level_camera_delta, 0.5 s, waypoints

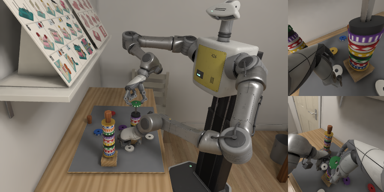R -17 470 873, 16 95 -28, -91 3 -41, 30, tips 14 18 124, 16 81 124, 7 49 68, -11 47 60. L -44 665 810, 6 94 34, 100 -4 -7, 39, tips 13 -13 128, 16 -89 129, 7 -47 80, -11 -43 71. Base. Camera 1569, 2 44 90, 100 -5 0

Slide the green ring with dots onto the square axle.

R500540500499500500485t500510499i501489497m500499501r500500500 L500500500500500500501t500500500m500500500r500500500 B500500500
